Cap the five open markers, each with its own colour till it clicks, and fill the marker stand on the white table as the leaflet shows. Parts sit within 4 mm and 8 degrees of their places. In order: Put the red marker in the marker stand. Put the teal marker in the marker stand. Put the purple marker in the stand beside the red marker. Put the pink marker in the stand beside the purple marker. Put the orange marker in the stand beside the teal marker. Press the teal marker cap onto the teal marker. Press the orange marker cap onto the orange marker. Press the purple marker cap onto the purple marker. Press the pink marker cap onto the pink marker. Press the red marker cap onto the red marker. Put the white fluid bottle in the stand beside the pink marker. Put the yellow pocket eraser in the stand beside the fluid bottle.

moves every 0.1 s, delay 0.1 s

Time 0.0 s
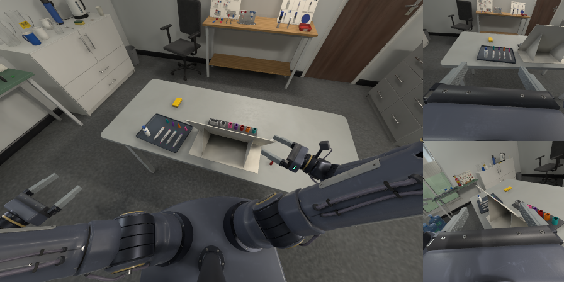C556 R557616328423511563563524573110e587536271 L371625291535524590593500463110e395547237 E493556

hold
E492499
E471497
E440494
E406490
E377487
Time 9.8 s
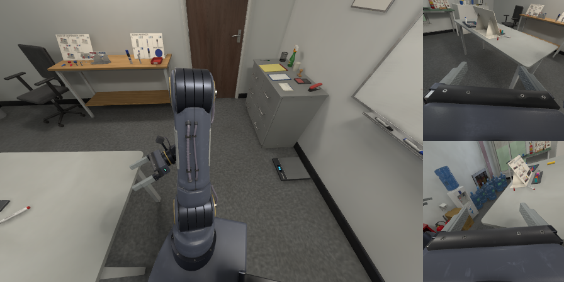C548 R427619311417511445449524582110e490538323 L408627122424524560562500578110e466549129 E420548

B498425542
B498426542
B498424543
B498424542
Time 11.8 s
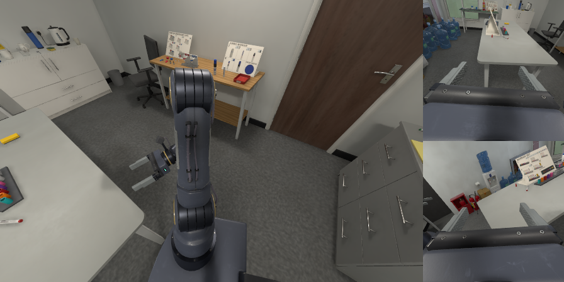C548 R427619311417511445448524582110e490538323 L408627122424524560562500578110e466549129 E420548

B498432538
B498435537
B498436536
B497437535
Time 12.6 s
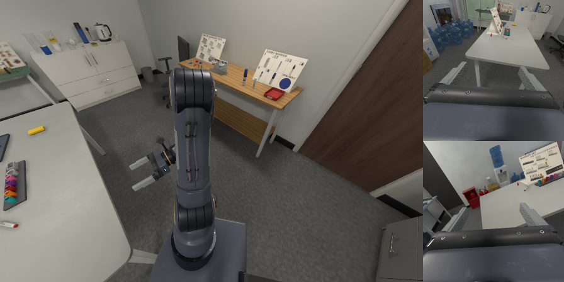C548 R427619311417511445448524582110e490538323 L408628122424524560562500578110e466549129 E420548

B498451528
B498454526
B498458524
B498461522
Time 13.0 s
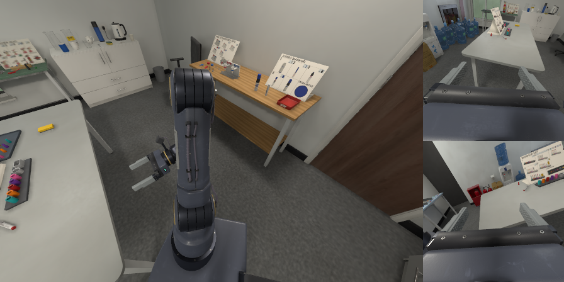C548 R427619311417511445448524582110e490538323 L408627122424524560562500578110e466549129 E420548

B498464520
B498468518
B498471516
B499474514
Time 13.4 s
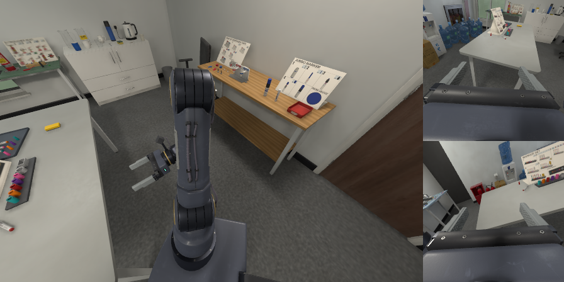C548 R427619311417511445448524582110e490538323 L408627122424524560562500578110e466549129 E420548

B499478513
B499481511
B499485509
B499489506
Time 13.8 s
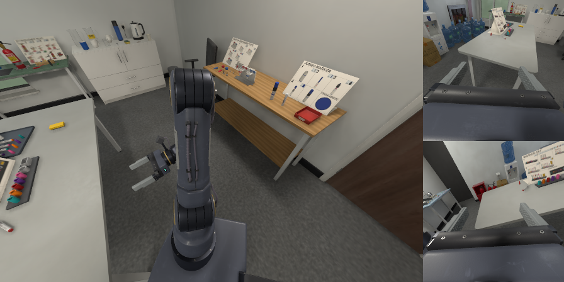C548 R427619311417511445448524582110e490538323 L408627122424524560562500578110e466549129 E420548

B499492505
B500495502
hold
hold
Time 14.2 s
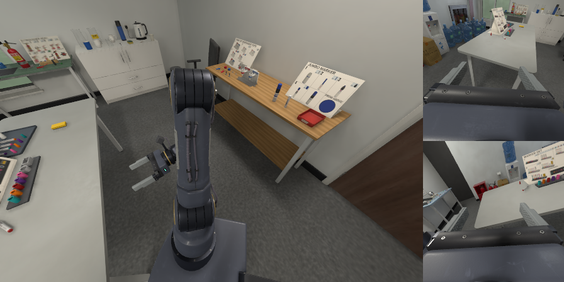C548 R427619311417511445448524582110e490538323 L408627122424524560562500578110e466549129 E420548

hold
hold
hold
E504500
E521501
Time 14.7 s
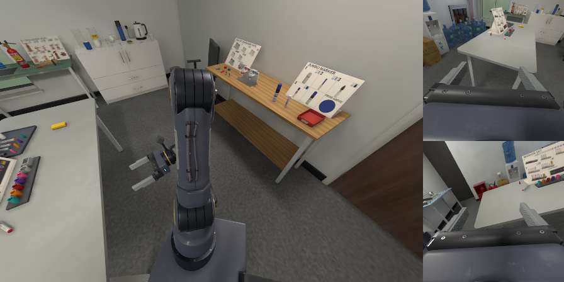C548 R427619311417511445449524582110e490538323 L408627122424524560562500578110e466549129 E420548

E547504
E579507
E610509
E634511
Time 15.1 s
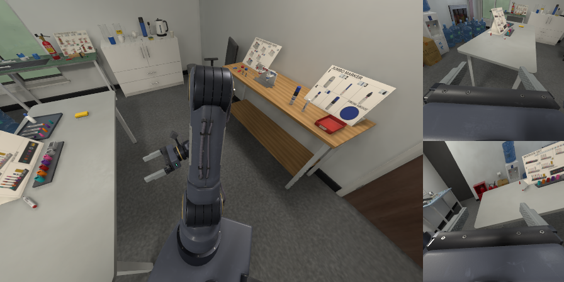C549 R440618322410511458462524589110e505538324 L392627138434524572574500568110e451549136 E429549

E653513
E663514
E666514
E661514
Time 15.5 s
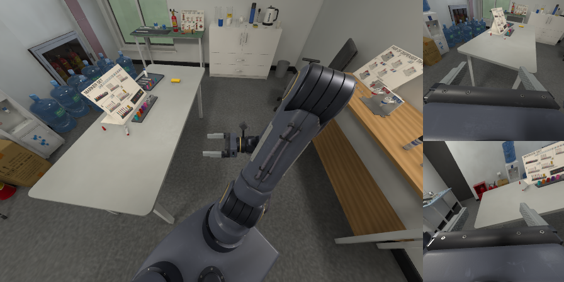C552 R504617342402511518520524595110e558537306 L359626218487524596599500513110e406548183 E464552

E647513
E625511
E597508
E565505
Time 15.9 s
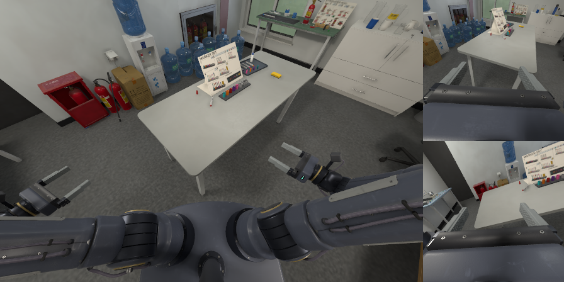C555 R570616319433511573573524564110e592536259 L380625308548524585587500451110e396547252 E501555

hold
hold
hold
hold
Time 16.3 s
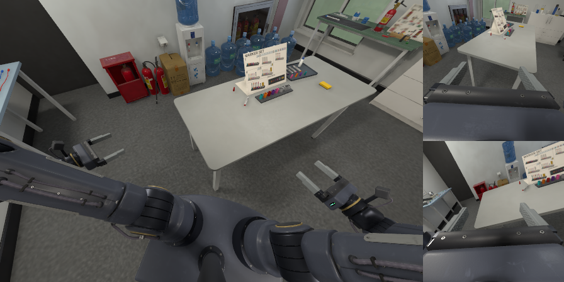C556 R588616302450511586585524546110e595536238 L400625334565524572574500433110e403547275 E514556

hold
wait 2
B500499500
B502497501
B504494502
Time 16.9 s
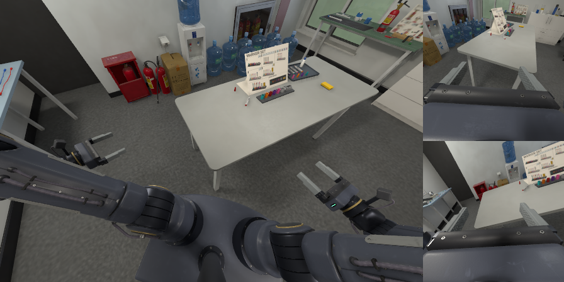C556 R588616302451511586586524546110e595536238 L400625334566524572574500433110e404547275 E514556

B506491503
B508487504
B510484505
B512482506
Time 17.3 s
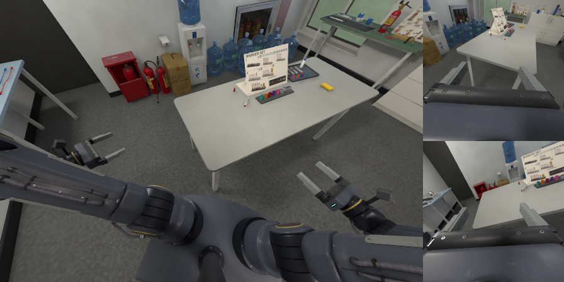C556 R588616302451511586586524546110e595536238 L400625334566524572574500433110e403547275 E514556

B514478507
B515475508
B517472510
B520469511
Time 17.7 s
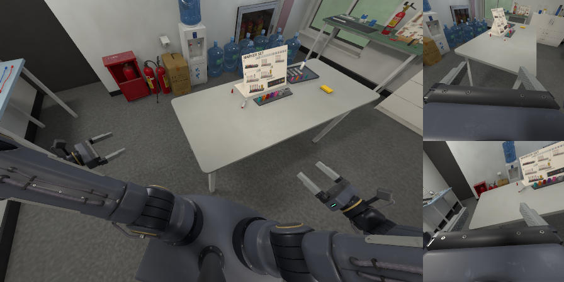C556 R588616302451511586586524546110e594536237 L400625334566524572574500433110e402547275 E514556

B522466511
B523464512
B525461513
B527458514
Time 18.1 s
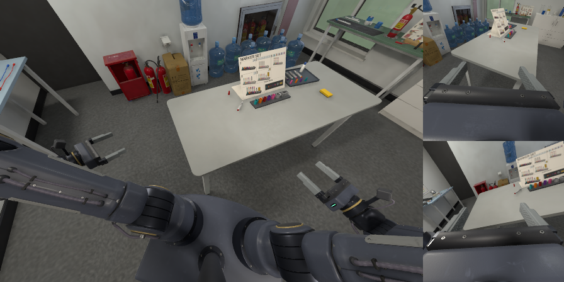C556 R588616302451511586586524546110e593536237 L400625334566524572574500433110e402547275 E514556

B528456514
B530453515
B532451516
B533450517
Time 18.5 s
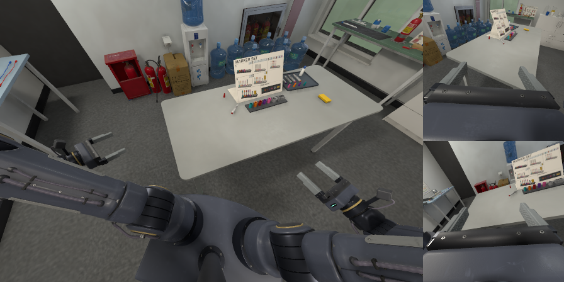C556 R588616302451511586586524546110e593536237 L400625334566524572574500433110e401547275 E514556

B534447518
B535444518
B536443518
B537443519
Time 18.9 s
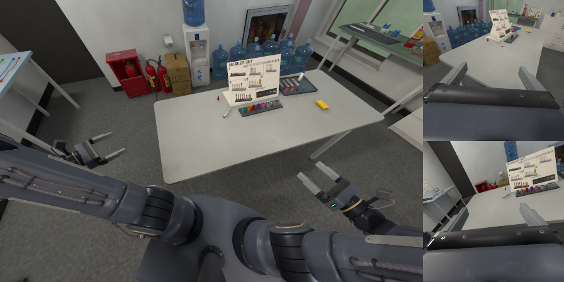C556 R588616302451511586586524546110e592536236 L400625334566524572574500433110e400547275 E514556

B538442520
B539440520
B540438520
B542436521
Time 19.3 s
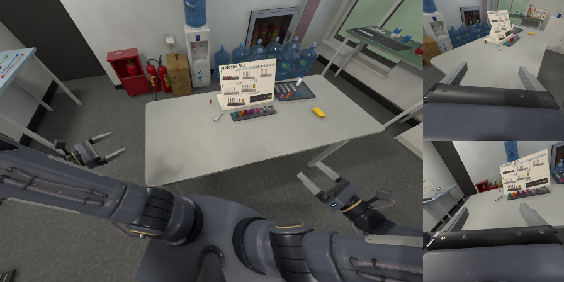C556 R588616302451511586586524546110e592536236 L400625334566524572574500433110e400547275 E514556

B541437521
B542435522
B542435522
B544433522
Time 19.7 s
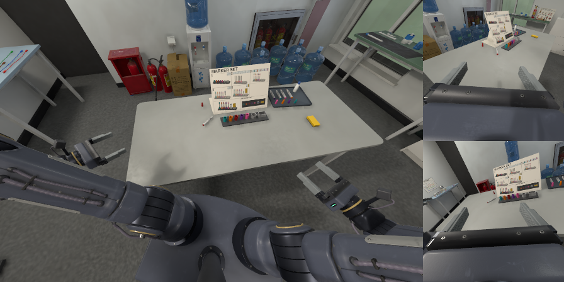C556 R588616302451511586586524546110e592536236 L400625334566524572574500433110e400547275 E514556

B543435521
B544433522
B544433523
B542435522
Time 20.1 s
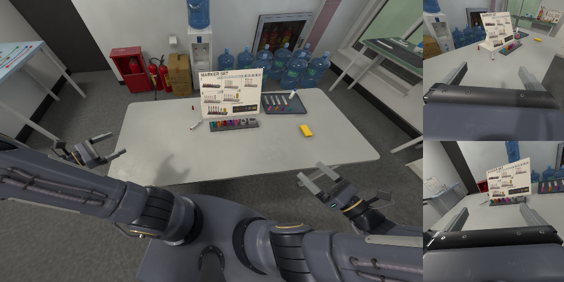C556 R588616302451511586586524546110e591536236 L400625334565524572574500433110e400547275 E514556

B543434522
B542435521
B542436521
B541437521
